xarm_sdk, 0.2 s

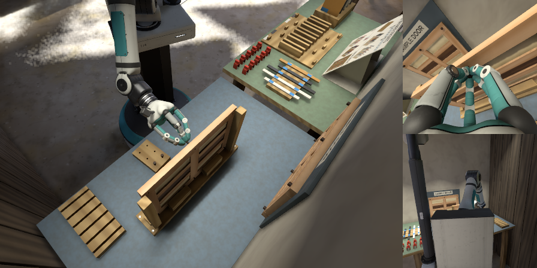R 732 -101 293, 89 35 -29, -27 -11 -96, 7, tips 0 -10 146, 10 -3 147, 7 9 147, -8 10 146, -10 -4 147. Base. Camera 1084 -243 934, -46 27 -85, 44 90 5
arm.set_servo_cartesian([731.9, -100.6, 293.4, -106.7, 0.0, -68.4])
arm.set_gripper_position(37)
arm.move_thumb(0.0, -9.9, 146.4)
arm.move_index(9.6, -3.0, 146.5)
arm.move_middle(7.1, 9.4, 146.8)
arm.move_ring(-7.6, 10.0, 145.9)
arm.move_little(-10.4, -3.7, 146.6)
base.move(0.0, 0.0, 0.0)

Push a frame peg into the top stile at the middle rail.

arm.set_servo_cartesian([735.6, -99.1, 292.3, -106.8, 0.0, -68.4])
arm.set_gripper_position(0)
arm.move_thumb(0.0, 3.1, 138.4)
arm.move_index(-8.4, 2.1, 134.6)
arm.move_middle(-5.9, -5.7, 134.8)
arm.move_ring(4.4, -3.0, 134.9)
arm.move_little(9.7, 2.3, 133.6)
